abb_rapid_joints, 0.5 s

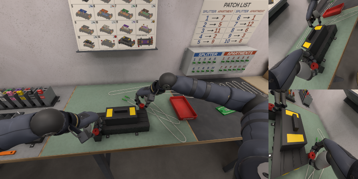R joints 66 65 -68 118 69 -61 21, 507 -219 71, 0 -1 -100, 84 54 0, 20, tips 15 30 124, 24 65 125, 6 65 125, -10 40 59, -21 40 54. L joints 88 42 -94 127 60 -59 47, 435 41 71, -1 0 -100, -69 72 1, 20, tips 16 -32 124, 24 -65 125, 6 -67 125, -9 -40 61, -21 -40 55. Torso joints 646. Base. Head -20 39. Camera 130 -30 519, 73 -27 -62, -35 -94 0
T_ROB_R: MoveAbsJ [66.5,64.5,-67.5,117.9,69.1,-60.8,20.7], vmax, fine, tool0;
T_ROB_R: g_MoveTo 19.6;
T_ROB_R: Set_thumb [15.5,30.4,124.2];
T_ROB_R: Set_index [23.5,65.3,125.2];
T_ROB_R: Set_middle [5.7,64.7,124.9];
T_ROB_R: Set_ring [-9.9,40.0,59.0];
T_ROB_R: Set_little [-21.4,39.7,53.5];
T_ROB_L: MoveAbsJ [88.4,42.2,-94.2,127.0,60.1,-59.1,46.9], vmax, fine, tool0;
T_ROB_L: g_MoveTo 19.6;
T_ROB_L: Set_thumb [15.5,-31.5,123.8];
T_ROB_L: Set_index [23.6,-65.0,124.9];
T_ROB_L: Set_middle [5.9,-67.1,125.1];
T_ROB_L: Set_ring [-9.4,-39.7,60.5];
T_ROB_L: Set_little [-21.1,-39.7,54.6];
Set_torso [645.7];
Set_base [0.0,0.0,0.0];
Set_head [-20.4,38.7];

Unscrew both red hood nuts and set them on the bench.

T_ROB_R: MoveAbsJ [68.0,56.2,-64.7,95.7,107.1,-74.3,-52.7], vmax, fine, tool0;
T_ROB_R: g_MoveTo 5.1;
T_ROB_R: Set_thumb [15.1,46.3,119.1];
T_ROB_R: Set_index [22.3,56.5,122.9];
T_ROB_R: Set_middle [5.6,57.2,121.9];
T_ROB_R: Set_ring [-9.9,41.6,56.8];
T_ROB_R: Set_little [-21.6,41.5,50.6];
T_ROB_L: MoveAbsJ [86.3,25.1,-92.4,127.0,49.9,-100.9,106.8], vmax, fine, tool0;
T_ROB_L: g_MoveTo 5.0;
T_ROB_L: Set_thumb [16.3,-43.8,120.5];
T_ROB_L: Set_index [22.5,-58.7,123.1];
T_ROB_L: Set_middle [6.0,-61.0,123.0];
T_ROB_L: Set_ring [-9.9,-41.0,56.8];
T_ROB_L: Set_little [-21.3,-41.5,51.0];
Set_base [-0.1,0.0,0.0];
